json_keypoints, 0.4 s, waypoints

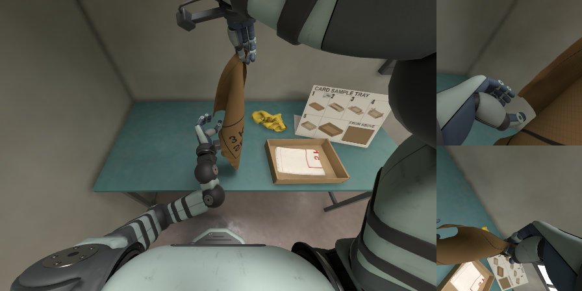R 497 -60 1375, -3 -28 -96, 100 -8 0, 0, tips 12 44 101, 19 42 105, 2 42 107, -11 38 102. L 511 14 1160, 82 -57 0, -57 -82 -7, 32, tips 13 -17 104, 18 -62 105, 3 -61 105, -10 -62 102. Base. Head 0 55. Camera 124 -2 1549, 57 0 -82, 0 -100 0
{"right": {"points": [500.1, -26.8, 1489.9, 487.1, -59.5, 1374.8, 507.0, -61.1, 1374.7], "thumb": [11.6, 44.5, 101.0], "index": [19.0, 41.7, 105.3], "middle": [1.8, 42.1, 107.2], "ring": [-10.8, 37.6, 102.1]}, "left": {"points": [412.1, 82.2, 1160.2, 496.3, -7.1, 1158.5, 525.5, 35.3, 1162.3], "thumb": [12.8, -17.3, 104.3], "index": [17.8, -61.7, 105.1], "middle": [3.1, -61.2, 105.2], "ring": [-10.3, -62.3, 102.3]}, "base": [0.0, 0.0, 0.000], "head": [0.000, 0.959]}

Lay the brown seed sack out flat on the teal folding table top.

{"right": {"points": [501.6, -24.8, 1489.9, 489.0, -57.5, 1374.7, 509.0, -59.1, 1374.7], "thumb": [19.6, 75.4, 76.3], "index": [13.8, 14.9, 88.7], "middle": [5.1, 25.1, 96.2]}, "left": {"points": [423.7, 73.5, 1185.7, 508.4, -15.2, 1184.6, 537.4, 27.5, 1188.2], "thumb": [12.9, -16.8, 104.2], "index": [17.8, -61.2, 105.1], "middle": [3.1, -60.6, 105.2], "ring": [-10.3, -62.2, 102.3]}, "base": [0.5, 0.1, 0.000]}
